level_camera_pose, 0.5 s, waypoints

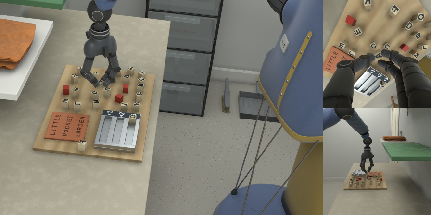R -115 1048 1499, 3 100 1, 86 -3 51, 11, tips 0 -17 176, 15 20 178, -15 12 177. Base. Camera 1148, 5 61 79, 100 -9 0
R471762625503600501586497551011t500500500i500500500m500500500 B500500500

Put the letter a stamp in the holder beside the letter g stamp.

R492763596516599500596485478000t500506498i500491497m500499499
